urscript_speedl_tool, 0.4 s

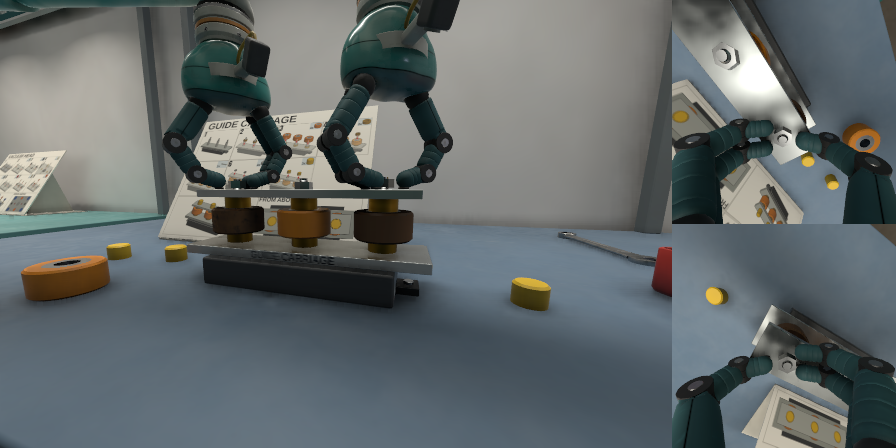R 50 0 237, 1 100 -1, -96 1 -29, 21, tips 0 -20 129, 12 18 130, -12 19 131. L -118 0 286, 0 100 1, -78 1 -62, 21, tips 0 20 130, 12 -18 131, -12 -18 131. Base. Camera 101, 0 14 99, 100 0 0

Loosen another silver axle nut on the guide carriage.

speedl(in_tool([0.000, 0.000, 0.002, 0.00, 0.00, 0.16]), a=5) # right
rq_move(232) # right
set_thumb([0.000, 0.012, 0.001]) # right
set_index([0.000, -0.014, 0.000]) # right
set_middle([0.000, -0.013, -0.001]) # right
speedl(in_tool([0.002, 0.001, 0.003, 0.00, 0.00, 0.00]), a=5) # left
rq_move(235) # left
set_thumb([0.000, -0.015, 0.000]) # left
set_index([0.000, 0.013, 0.000]) # left
set_middle([0.000, 0.013, 0.000]) # left
set_base([0.000, 0.000, 0.000])
